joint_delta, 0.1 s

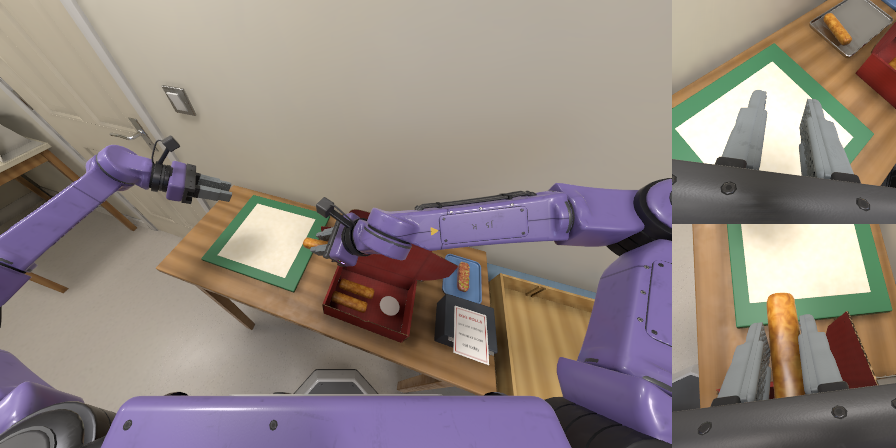R joints 111 40 73 132 54 49 17, 414 36 225, 38 58 -72, 92 -32 22, 27. L joints 80 74 102 89 115 75 -87, 567 296 249, 28 -77 -57, -94 -34 1, 30. Torso joints 815. Base. Head 0 52. Camera 126 0 665, 62 0 -78, 0 -100 0

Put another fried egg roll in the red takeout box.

R419627432580312420553499 L500501500501500499501500 B500500500
